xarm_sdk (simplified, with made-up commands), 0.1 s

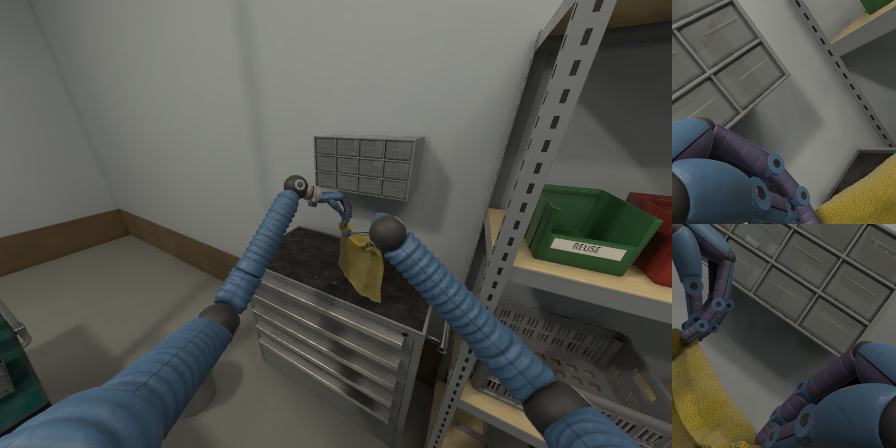R 763 107 1181, 51 21 -84, 86 -5 51, 0, tips 12 30 144, 18 45 143, 5 45 142, -10 41 138. L 872 235 1185, 16 -41 -90, -65 64 -41, 0, tips 11 -37 143, 22 -33 138, 5 -50 146, -11 -42 137. Head 17 24. Camera 88 30 1544, 87 27 -42, 30 -95 0
right.set_servo_cartesian([762.6, 107.5, 1181.1, 148.8, -11.8, 93.7])
right.set_gripper_position(1)
right.move_thumb(11.9, 30.0, 143.8)
right.move_index(17.6, 45.1, 143.0)
right.move_middle(4.9, 45.0, 142.0)
right.move_ring(-10.3, 41.5, 137.7)
left.set_servo_cartesian([872.2, 234.7, 1185.3, -155.5, -9.5, -138.7])
left.set_gripper_position(0)
left.move_thumb(10.9, -37.2, 143.3)
left.move_index(21.8, -33.1, 138.3)
left.move_middle(4.6, -50.0, 146.0)
left.move_ring(-10.6, -42.0, 137.4)
head.move(17.3, 24.2)

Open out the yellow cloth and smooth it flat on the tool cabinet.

right.set_servo_cartesian([736.4, 97.1, 1197.5, 146.5, -11.8, 94.2])
right.set_gripper_position(0)
right.move_thumb(17.5, 61.2, 140.2)
right.move_index(18.4, 27.4, 133.8)
right.move_middle(5.0, 36.7, 137.7)
right.move_ring(-10.3, 41.4, 137.7)
left.set_servo_cartesian([829.7, 237.4, 1202.5, -154.3, -10.1, -136.6])
left.move_thumb(17.2, -64.8, 138.3)
left.move_index(18.6, -27.6, 134.9)
left.move_middle(5.0, -32.2, 137.0)
left.move_ring(-10.6, -42.7, 137.4)
